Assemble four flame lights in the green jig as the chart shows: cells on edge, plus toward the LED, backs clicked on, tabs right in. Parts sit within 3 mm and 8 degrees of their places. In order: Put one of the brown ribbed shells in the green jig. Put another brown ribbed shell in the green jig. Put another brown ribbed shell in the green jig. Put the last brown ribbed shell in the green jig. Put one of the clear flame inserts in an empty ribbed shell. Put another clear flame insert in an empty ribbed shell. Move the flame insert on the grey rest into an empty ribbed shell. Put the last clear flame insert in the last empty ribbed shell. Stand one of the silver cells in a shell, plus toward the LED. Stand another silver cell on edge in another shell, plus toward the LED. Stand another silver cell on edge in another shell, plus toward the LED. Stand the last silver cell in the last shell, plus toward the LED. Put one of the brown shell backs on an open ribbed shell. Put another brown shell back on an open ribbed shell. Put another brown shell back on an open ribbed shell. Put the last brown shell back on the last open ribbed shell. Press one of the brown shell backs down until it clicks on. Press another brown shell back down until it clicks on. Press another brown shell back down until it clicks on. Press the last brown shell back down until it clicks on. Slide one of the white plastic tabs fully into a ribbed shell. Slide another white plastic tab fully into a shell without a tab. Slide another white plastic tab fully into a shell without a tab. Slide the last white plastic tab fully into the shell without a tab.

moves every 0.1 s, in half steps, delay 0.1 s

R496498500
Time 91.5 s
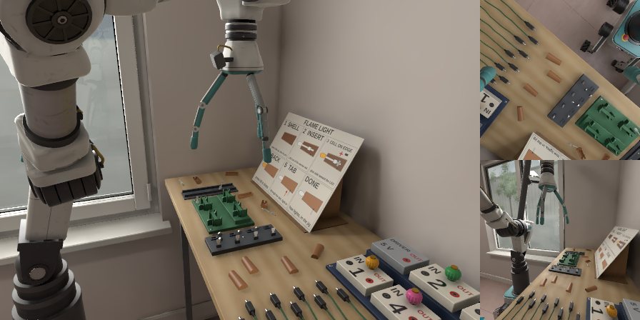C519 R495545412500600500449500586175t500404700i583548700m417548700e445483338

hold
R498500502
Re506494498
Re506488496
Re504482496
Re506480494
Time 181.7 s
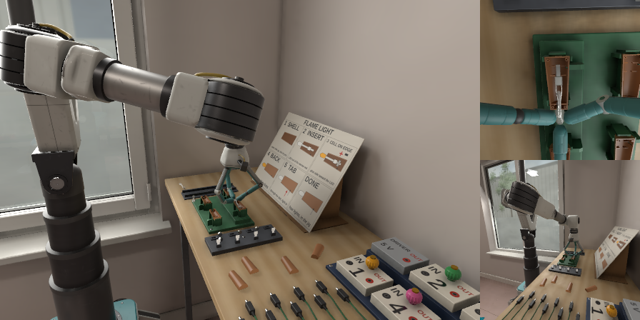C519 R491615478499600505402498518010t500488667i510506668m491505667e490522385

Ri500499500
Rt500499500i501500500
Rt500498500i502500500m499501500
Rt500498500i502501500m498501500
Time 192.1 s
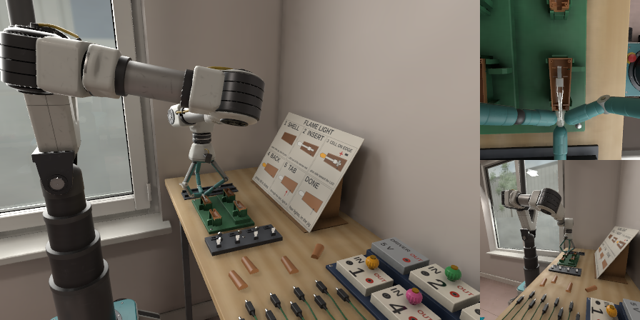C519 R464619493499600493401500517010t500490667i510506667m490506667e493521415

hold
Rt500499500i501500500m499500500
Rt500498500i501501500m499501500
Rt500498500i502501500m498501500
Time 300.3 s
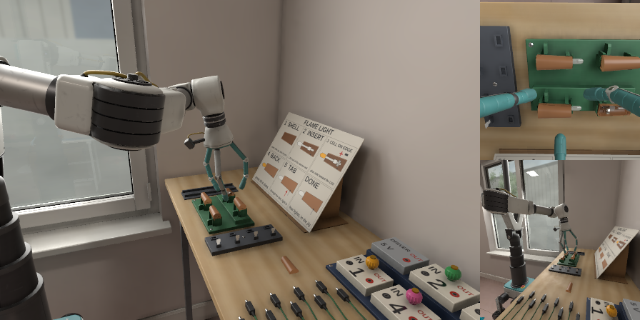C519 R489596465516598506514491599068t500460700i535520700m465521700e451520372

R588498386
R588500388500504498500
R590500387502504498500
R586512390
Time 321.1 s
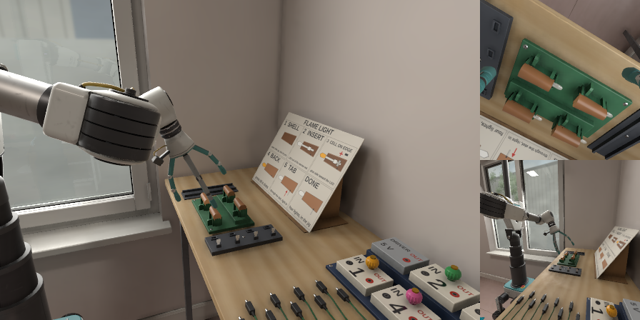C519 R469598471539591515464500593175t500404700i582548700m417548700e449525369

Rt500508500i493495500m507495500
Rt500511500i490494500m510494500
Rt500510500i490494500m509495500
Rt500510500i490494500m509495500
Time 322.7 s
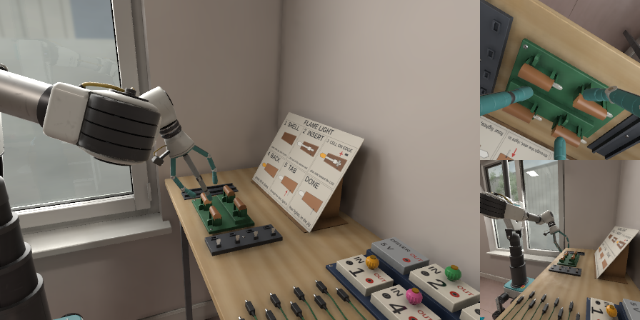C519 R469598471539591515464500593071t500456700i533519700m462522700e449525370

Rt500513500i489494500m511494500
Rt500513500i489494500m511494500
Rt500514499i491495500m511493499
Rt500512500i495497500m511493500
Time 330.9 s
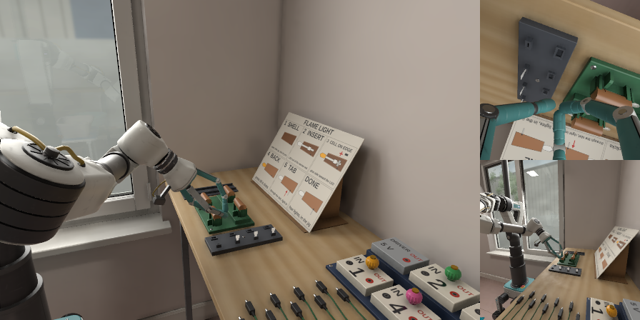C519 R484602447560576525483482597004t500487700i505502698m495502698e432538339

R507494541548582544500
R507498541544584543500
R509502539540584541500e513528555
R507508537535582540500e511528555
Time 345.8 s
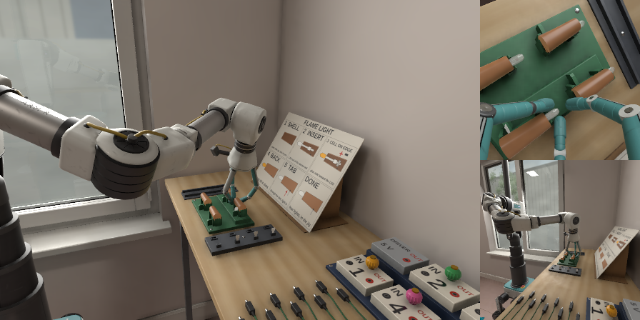C519 R492609479487593533564482575017t500485699i513508699m487507700e445544381

R492480499e505488491
R494460499
R493438493497506494500t500499500
R491428481495514491500
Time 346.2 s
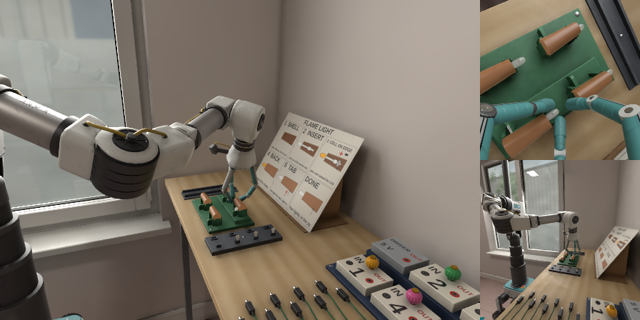C519 R491607478487593533564482575016t500486699i513508699m487507700e445543380

R487436463492526483500
R485452449489534475500
R482476438488544469500
R481492434487548465500
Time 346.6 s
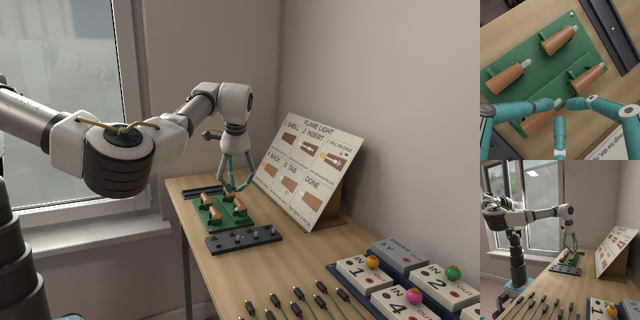C519 R490596473500595530571479567017t500485699i513508699m487507700e445540372

R479512434491548465500
R480526442496544466500
R484538454499534474500
R488538469500522482500
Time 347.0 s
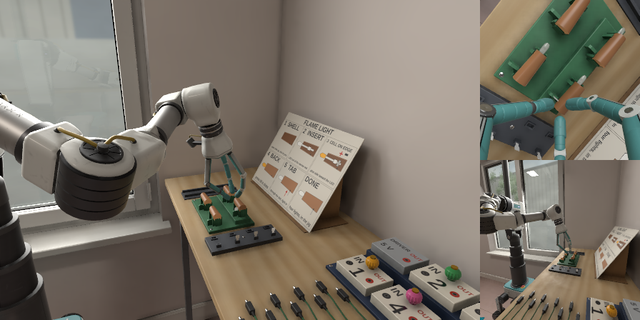C519 R489597461527594521582466547017t500485699i513508699m487507700e440543360

R492526485499512490500
hold
hold
hold
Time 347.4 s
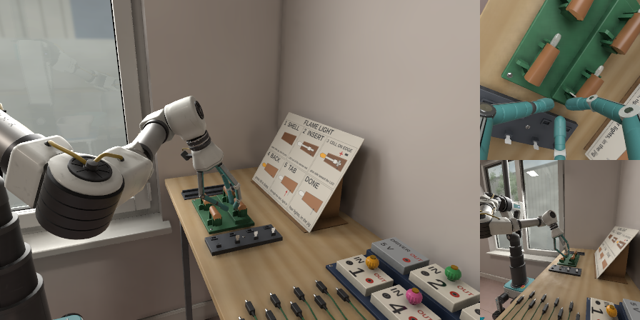C519 R489602456537591517583460538017t500485699i513508699m487507700e437547357

R497496496495486493500t500499500i502501500m499501500
R499492490490470487500
R498486484481450478500
R497482480476436471500m499500500e496466454
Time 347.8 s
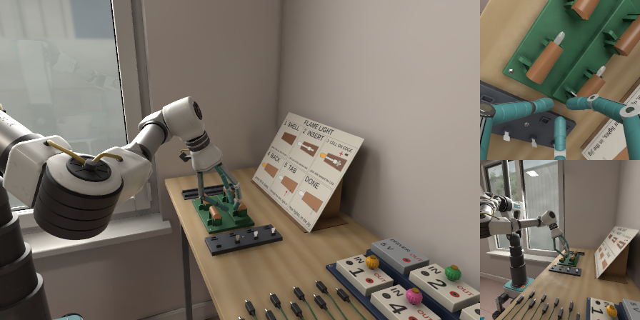C519 R489602455538591517579458545019t500484699i514508700m487508700e437547355

R497484476469426464500e493462448
R497488474465420460500
R496492472460418459500
R496496472456420459500
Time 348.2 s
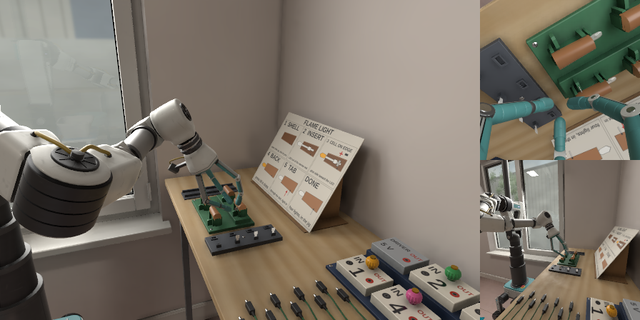C519 R490599451548585520544456578020t500484699i514509700m486508700e436541348

R498500472454422458500
R497500474452424456500
R499502474450426454500
R497502474448428454500
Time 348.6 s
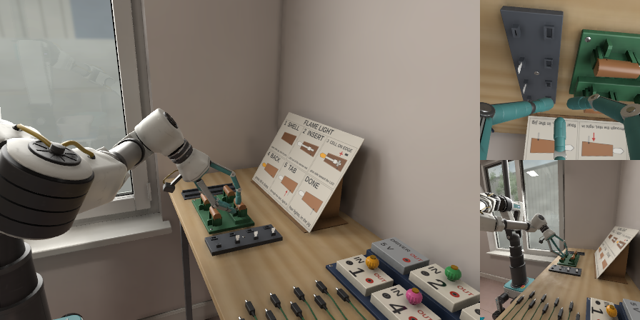C519 R490599447558578524492476597020t500484699i514509700m486508700e433537340

R496502472446432455500e485474464
R497502474443434453500
R499502474441436453500
R499504474439438452500
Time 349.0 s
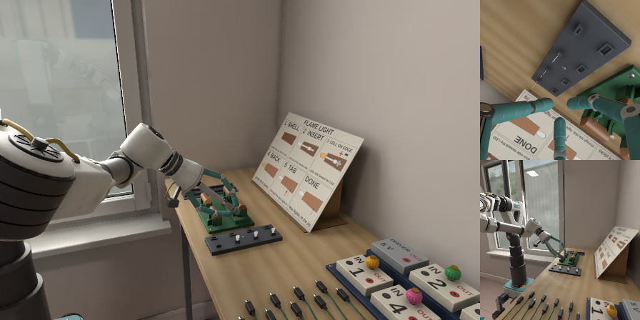C519 R491599442568568527451515586020t500484699i514509700m486508700e431533334

R499506474437440452500
R498510472435444450500
R499518474435448450500
R499526474435450452500e492492489
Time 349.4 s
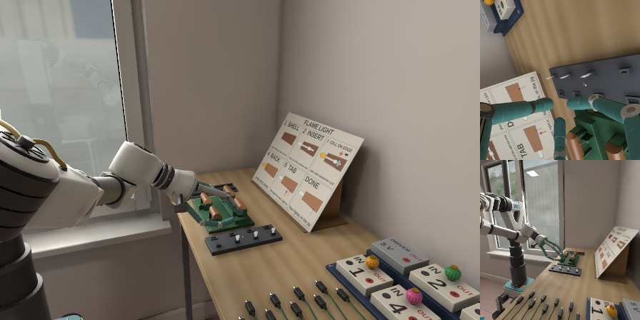C519 R492600437576558530436558550020t500484699i514509700m486508700e428531330

R499534476435454454500
R499536478440460457500
R498536482451470464500
R498528488464478472500
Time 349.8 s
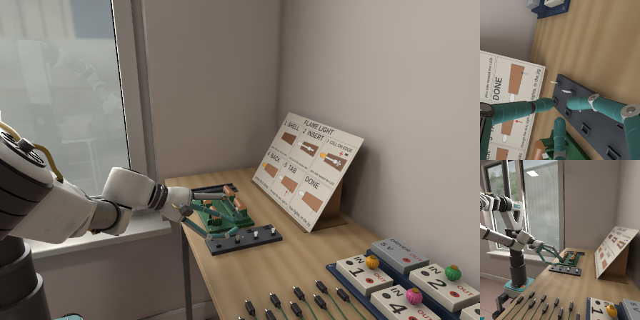C519 R492604433582547532449586504020t500484699i514509700m486508700e428531330

R497518494478488485500
hold
hold
hold
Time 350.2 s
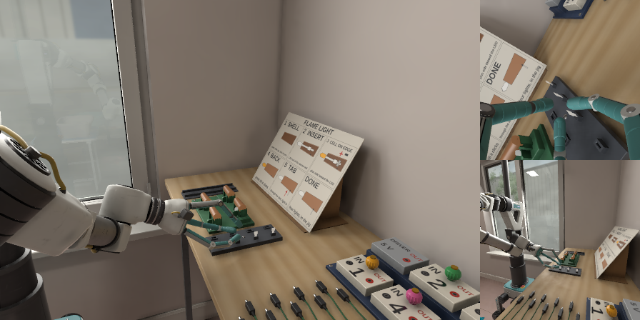C519 R492608431585542533460591485020t500484699i514509700m486508700e428533330

R498508500
R500518500
R498518500
hold
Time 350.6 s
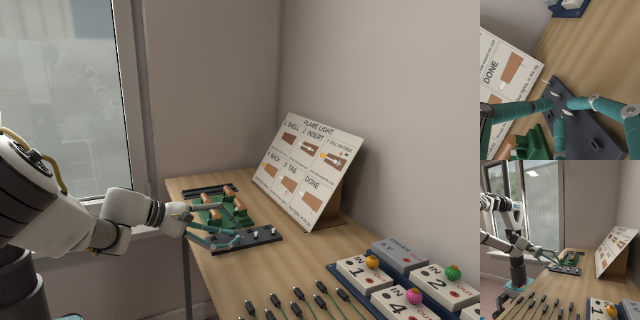C519 R493610431585542532460591485020t500484699i514509700m486508700e428533331

hold
R498498500500498498500
hold
hold
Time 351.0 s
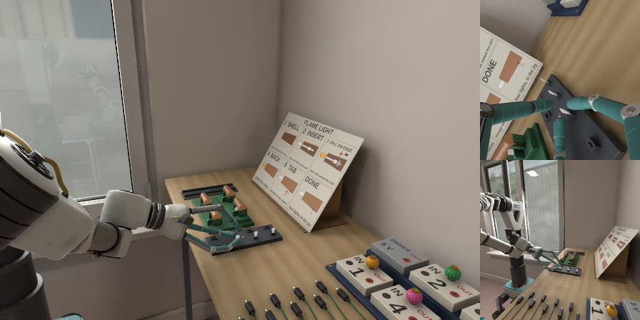C519 R493611431585542533461591485020t500484699i514509700m486508700e428534331

R498498502500500500500
Rt500501501i498499500m502499500
Ri496498499m504498499
R498496500t500502500i496498499
Rt500502500i496498499m504498499
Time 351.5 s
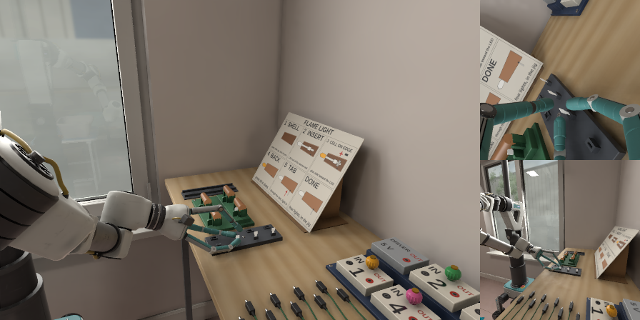C519 R493611431584542533461591485017t500485700i513508699m488507699e428534331

Ri497498499m504498499
Rt500501500i497498499
Ri497498499m503498499
Ri497498499m503498499
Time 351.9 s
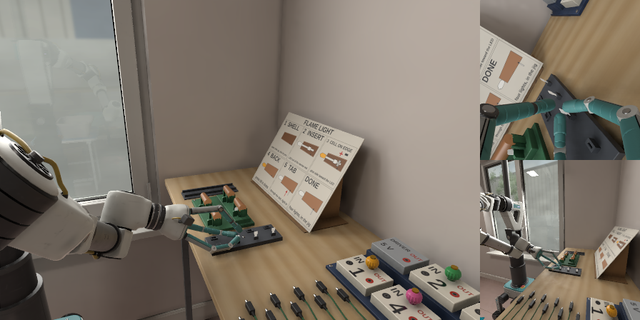C519 R493611431584542533461591485009t500487700i508505698m492505698e428534331

Rm503498499
Ri498498499m503498499
Ri498499500m503499499
Rm504499499
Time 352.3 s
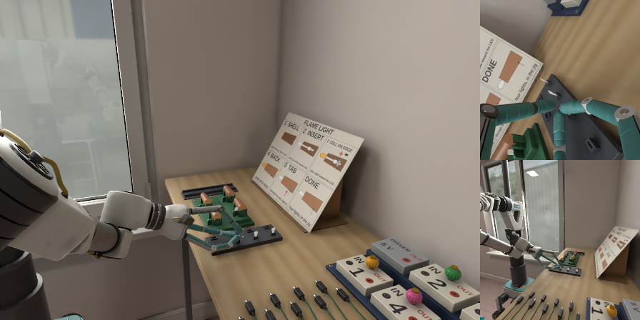C519 R493611431584542533461591485005t500487700i506503697m494503697e428534331

Ri497500500
Ri496499499m505500499
R498494502
R497476504502502502500i495499498
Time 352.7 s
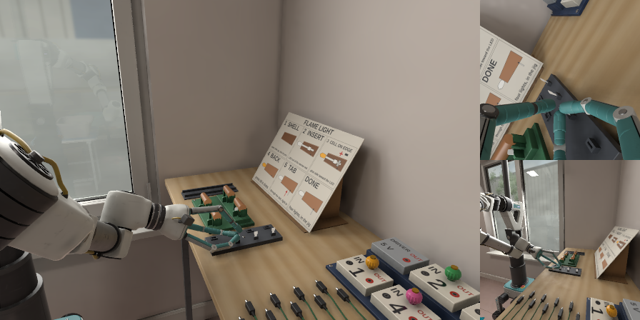C519 R493611431584542533461591485004t500487700i505503698m495503698e428534331

R497454506507504505500m503499499
R492436517522514515500
R490430532538522525500e505476495
R488430544551532536500
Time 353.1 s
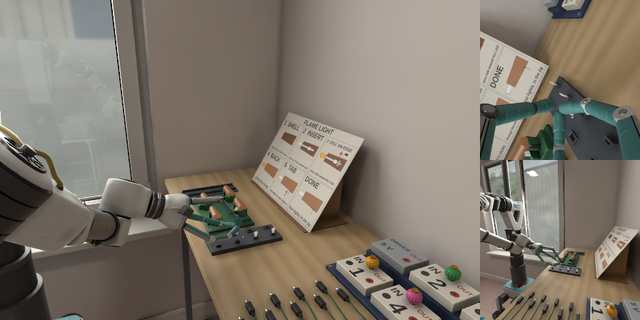C519 R492604433584544532455589494004t500487700i505502697m495502698e427532330

R486434550558538543500
R483448555563546546500
R482464559565550548500
R482480559565554550500
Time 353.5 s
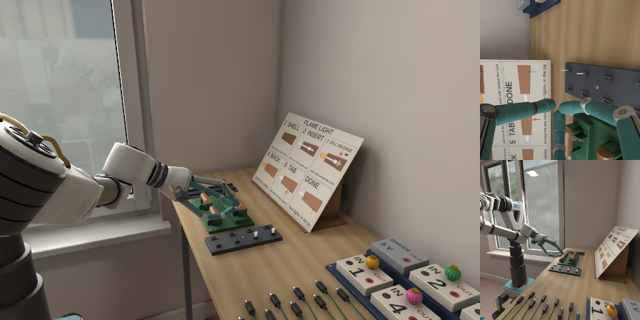C519 R490595441578554531438570535004t500487700i505502697m495502698e430530332

R483488559565556548500
R483492559563558548500e522524546
R483494559561562547500
R483492559559564547500
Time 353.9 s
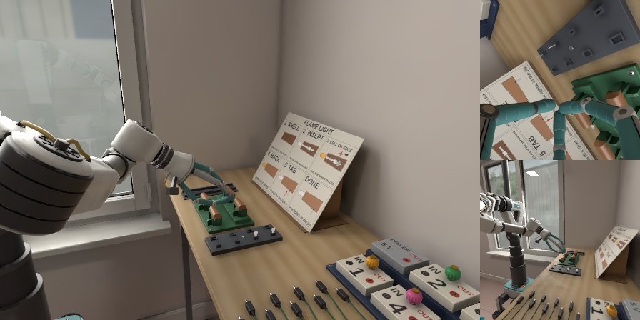C519 R487594451571565528443529576004t500487700i505502697m495502698e434535340

R483492559557566547500
R483492559554568545500
R483494559550570546500
R483494559548572544500
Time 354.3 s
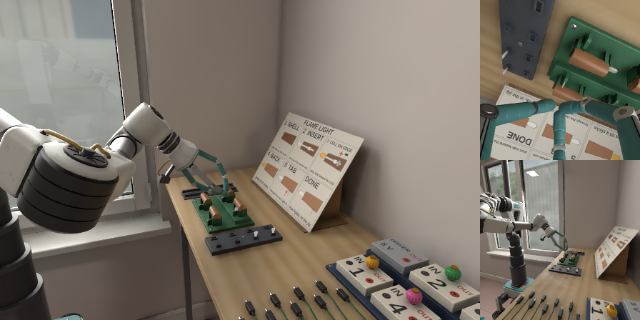C519 R484593461562574525476487596004t500487700i505502697m495502698e437541351

R483494559546576542500e507538572
R483496559544578541500
R485502558542578541500
R485516556539578539500
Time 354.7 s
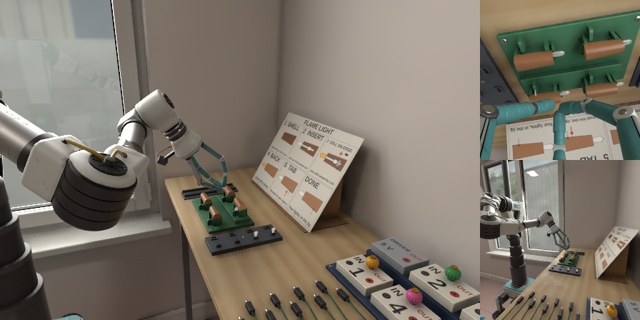C519 R481593471552583521526461588004t500487700i505502697m495502698e439549364

R485532552535576536500
R486544550530572532500
R488554546526566529500
R495554537519550522500e477538543
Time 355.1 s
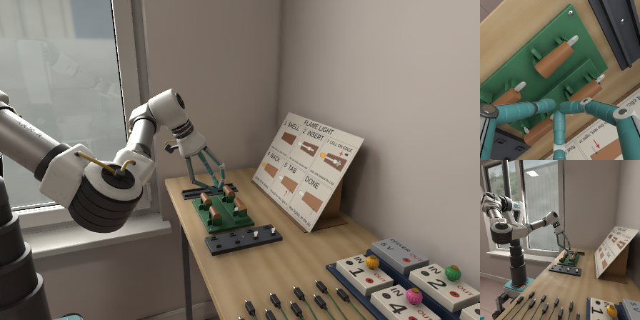C519 R478600480541589518570456557004t500487700i505502697m495502698e436558378

R499548526512534515500
R502530516507518507500
R501514506
hold
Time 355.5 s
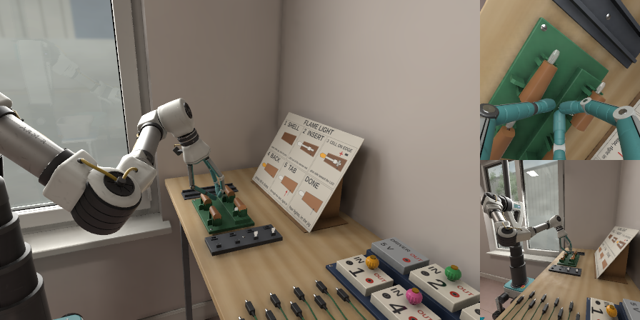C519 R478608484537591517583460538004t500487700i505502697m495502698e433564385

hold
R500496500500496498500
R502496502500492498500
R504496501500490500500
R504496501500490500500
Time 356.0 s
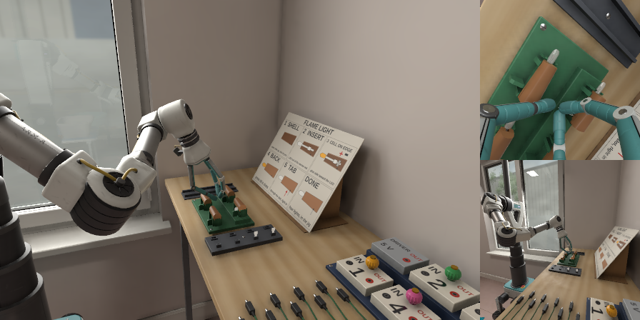C519 R478608484537591518582459539004t500487700i505502697m495502698e433564385

R504498501500492500500
R506498501
hold
hold
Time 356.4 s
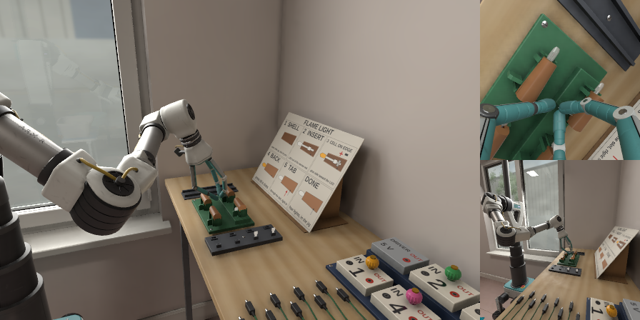C519 R479608484536591520580459543004t500487700i505502697m495502698e433563384

R498498502
hold
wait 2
R498498502500502500500
R498496502500506500500
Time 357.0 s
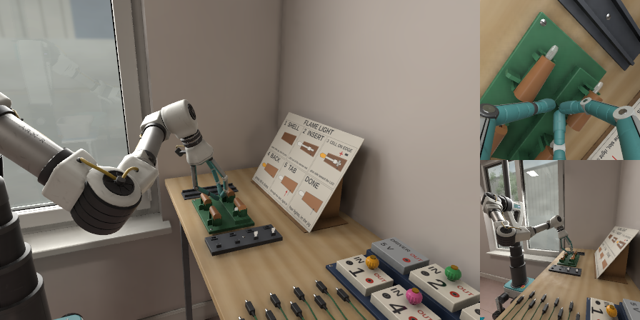C519 R480608484536591520580459543004t500487700i505502697m495502698e433563384

R499496504500508500500
R499498504500508500500
R501498504500508500500
R503498504
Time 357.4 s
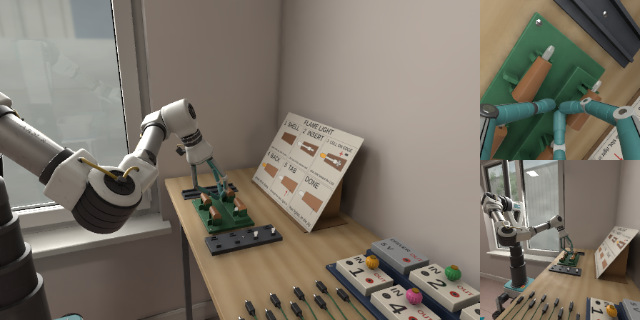C519 R480608485536591518582459540004t500487700i505502697m495502698e433563385

R504498503
R506498503
hold
hold
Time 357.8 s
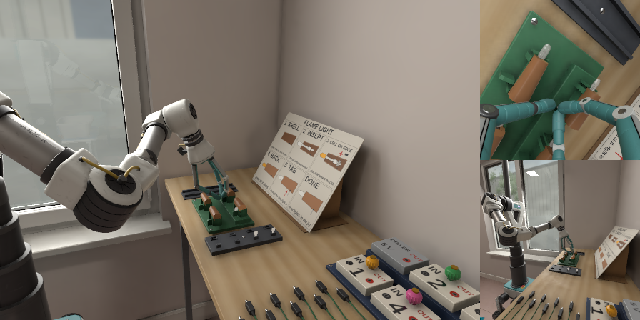C519 R481608485537591518583459538003t500487700i505501697m495501697e433563386

hold
hold
R498498502
R496498501
hold
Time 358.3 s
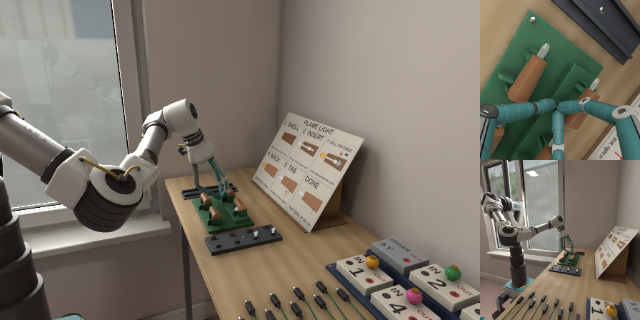C519 R481608485537591518583459538003t500487700i504501697m495501697e433563386

hold
hold
R496498503500504500500
R496498503500506500500
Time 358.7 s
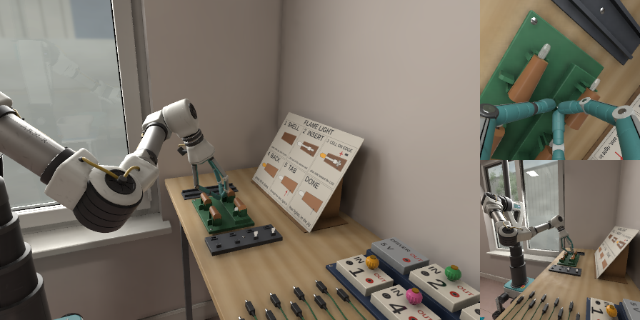C519 R481608485537591518583459538003t500487700i504501697m494501697e433563386

R496498503500508500500
R498498502
R500498502500506498500
R503498504
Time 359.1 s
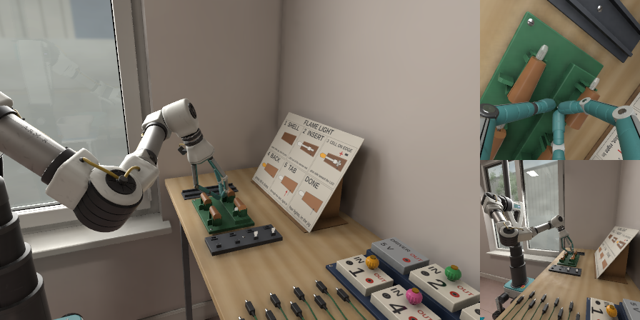C519 R481608485537591516584459535003t500487700i504501697m494501698e433564387

R504498503
R506496503
R504496503
hold
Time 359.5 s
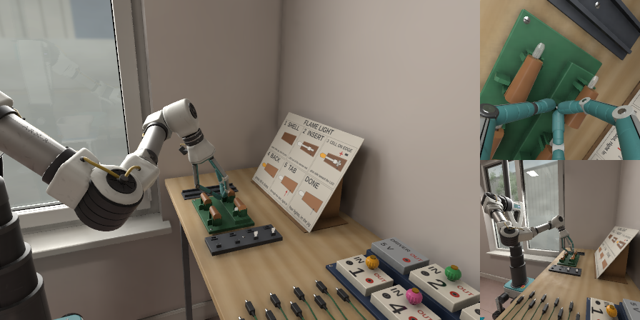C519 R482608485538591515585459534003t500487700i504501697m494501697e433564388

hold
hold
hold
R496498501
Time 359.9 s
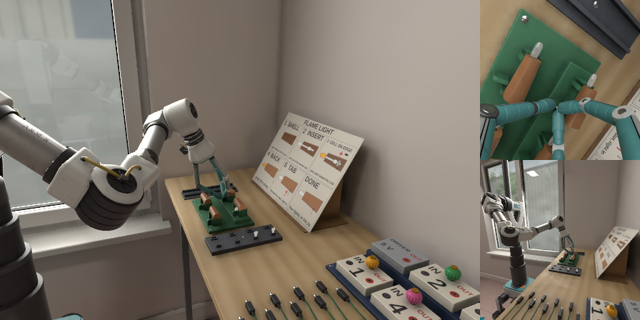C519 R482608486538591515585459534003t500487700i504501697m494501698e433564388

hold
hold
R496498501
hold
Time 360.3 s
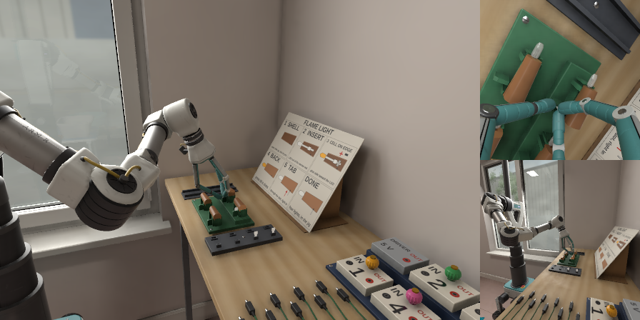C519 R482608486538591516585459534003t500487700i504501697m494501698e433564388

hold
hold
hold
hold
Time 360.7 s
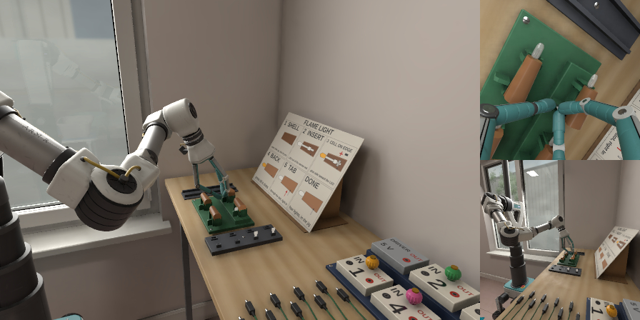C519 R482608486538591516585459534003t500487700i504502697m494502698e433564388

hold
hold
hold
hold
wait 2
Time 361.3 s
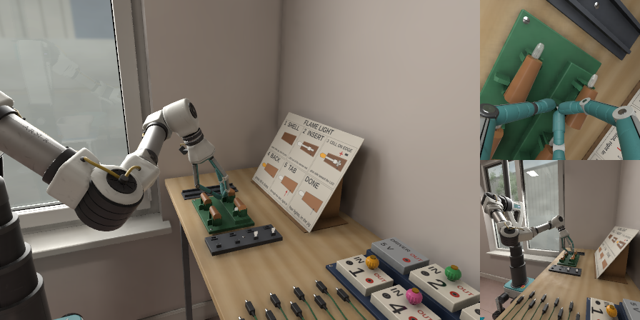C519 R482608486538591516585459534003t500487700i504502697m494502698e433564388

hold
hold
hold
hold
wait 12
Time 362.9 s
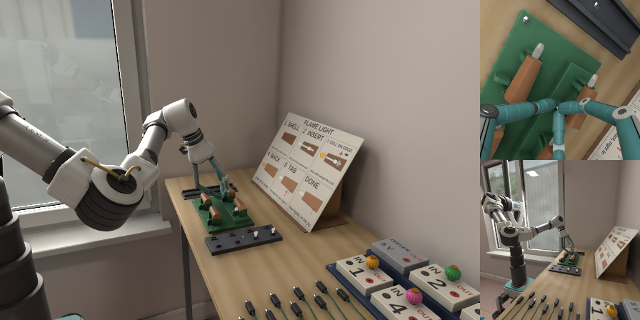C519 R482608486538591516585459534003t500487700i504502697m494502698e433564388

hold
hold
Ri502501500m498501500
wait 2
Ri501501500m499501500
Ri500501501m500501501
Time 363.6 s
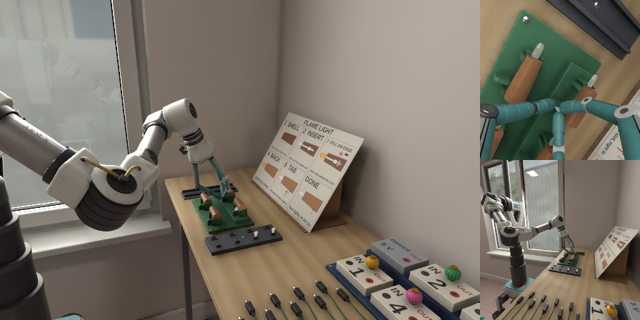C519 R482608486538591516585459534006t500487700i506503697m492502698e433564388

Rm501501501
hold
Ri500500501m502502501
hold
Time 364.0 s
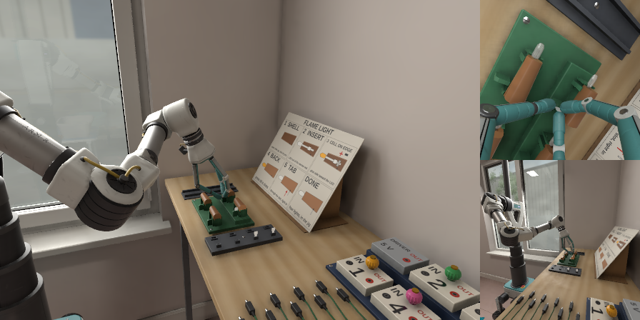C519 R482608486538591516585459534006t500487700i506504698m493503699e433564388

Ri501500501m500502501
Rm499503501
hold
Rm499503500
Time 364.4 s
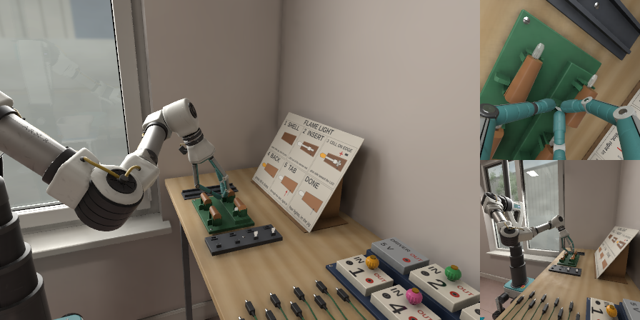C519 R482608485538591516585459534006t500487700i507504699m494503699e433564388

hold
R496492501
R492484499m498503501
R491476491
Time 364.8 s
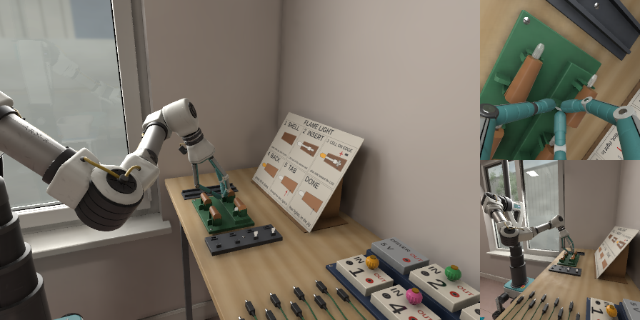C519 R481607486538591516585459534007t500487700i507504699m493505699e433564388

R490472483m499500500
R491474475i500501500m500499500
R494480469
R496488472
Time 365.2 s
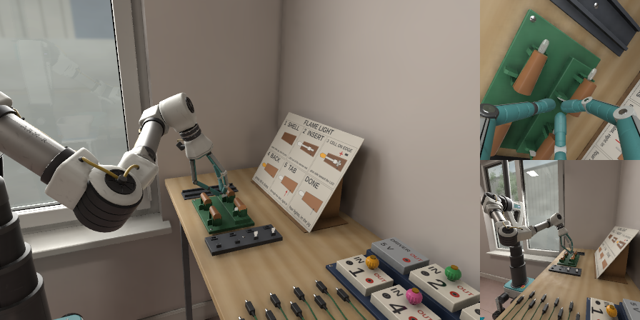C519 R480603482538591516584459534008t500487700i507504699m492505699e433563386

hold
hold
hold
Rt500498499i502501500m498501500
R496498501
